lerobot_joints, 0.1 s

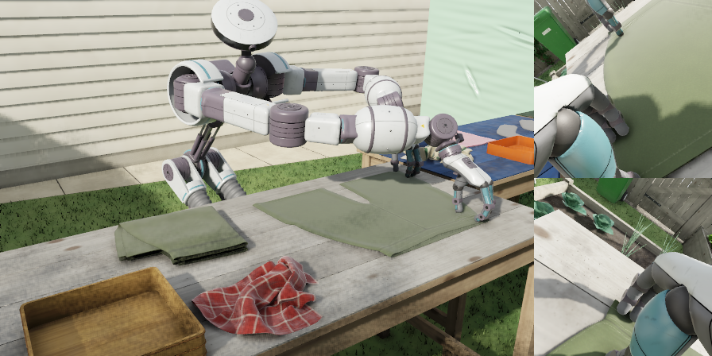R joints 120 6 -88 51 51 -70 65, 1031 49 822, 1 0 -100, 97 -24 1, 51, tips 22 21 153, 30 93 155, 6 93 154. L joints 116 70 -87 120 62 -55 38, 699 271 821, 0 0 -100, -94 35 -1, 52, tips 21 -22 153, 30 -95 155, 6 -94 155. Torso joints 300. Base. Camera 1473 -1285 1383, -65 69 -33, 73 68 -2
{"right_j1.pos": 119.8, "right_j2.pos": 6.1, "right_j3.pos": -88.0, "right_j4.pos": 50.7, "right_j5.pos": 51.1, "right_j6.pos": -69.5, "right_j7.pos": 65.5, "right_grip.pos": 43, "right_thumb_x.pos": 21.6, "right_thumb_y.pos": 21.2, "right_thumb_z.pos": 153.4, "right_index_x.pos": 29.7, "right_index_y.pos": 92.9, "right_index_z.pos": 154.7, "right_middle_x.pos": 6.3, "right_middle_y.pos": 93.0, "right_middle_z.pos": 154.2, "left_j1.pos": 115.8, "left_j2.pos": 70.0, "left_j3.pos": -87.5, "left_j4.pos": 120.4, "left_j5.pos": 62.2, "left_j6.pos": -54.9, "left_j7.pos": 37.9, "left_grip.pos": 44, "left_thumb_x.pos": 21.3, "left_thumb_y.pos": -21.9, "left_thumb_z.pos": 153.4, "left_index_x.pos": 29.9, "left_index_y.pos": -94.7, "left_index_z.pos": 154.8, "left_middle_x.pos": 6.1, "left_middle_y.pos": -94.2, "left_middle_z.pos": 154.5, "t1.pos": 299.9, "forward.pos": 0.0, "left.pos": 0.0, "turn_left.pos": 0.0}

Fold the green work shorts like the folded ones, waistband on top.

{"right_j1.pos": 119.5, "right_j2.pos": 5.9, "right_j3.pos": -88.1, "right_j4.pos": 50.3, "right_j5.pos": 50.9, "right_j6.pos": -69.2, "right_j7.pos": 65.4, "right_grip.pos": 28, "right_thumb_x.pos": 21.7, "right_thumb_y.pos": 25.3, "right_thumb_z.pos": 153.3, "right_index_x.pos": 29.7, "right_index_y.pos": 88.0, "right_index_z.pos": 154.7, "right_middle_x.pos": 6.3, "right_middle_y.pos": 88.1, "right_middle_z.pos": 154.2, "left_j1.pos": 115.6, "left_j2.pos": 69.8, "left_j3.pos": -87.7, "left_j4.pos": 120.1, "left_j5.pos": 62.2, "left_j6.pos": -54.9, "left_j7.pos": 37.7, "left_grip.pos": 37, "left_thumb_x.pos": 21.4, "left_thumb_y.pos": -27.0, "left_thumb_z.pos": 153.4, "left_index_x.pos": 30.0, "left_index_y.pos": -90.0, "left_index_z.pos": 154.9, "left_middle_x.pos": 6.1, "left_middle_y.pos": -89.3, "left_middle_z.pos": 154.4, "t1.pos": 299.6, "forward.pos": 0.0, "left.pos": 0.0, "turn_left.pos": 0.0}
